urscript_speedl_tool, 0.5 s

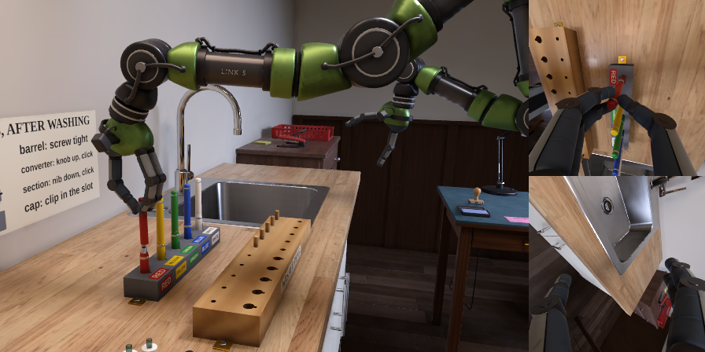R 303 164 1341, -56 70 45, -54 -72 44, 126, tips 0 -75 146, 12 74 147, -12 74 147. L -207 207 755, 18 98 -6, -92 19 33, 2, tips 0 10 145, 12 -11 146, -12 -9 146. Base. Camera 365, 0 20 98, 100 -2 0

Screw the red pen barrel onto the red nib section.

speedl(in_tool([0.000, 0.000, 0.000, 0.00, 0.00, 0.00]), a=5) # right
rq_move(0) # right
set_thumb([0.000, 0.000, 0.000]) # right
set_index([0.000, 0.000, 0.000]) # right
set_middle([0.000, 0.000, 0.000]) # right
speedl(in_tool([-0.005, 0.001, 0.011, 0.00, 0.20, 1.08]), a=5) # left
rq_move(255) # left
set_thumb([0.000, 0.000, 0.000]) # left
set_index([0.000, 0.000, 0.000]) # left
set_middle([0.000, 0.000, 0.000]) # left
set_base([0.000, 0.000, 0.000])
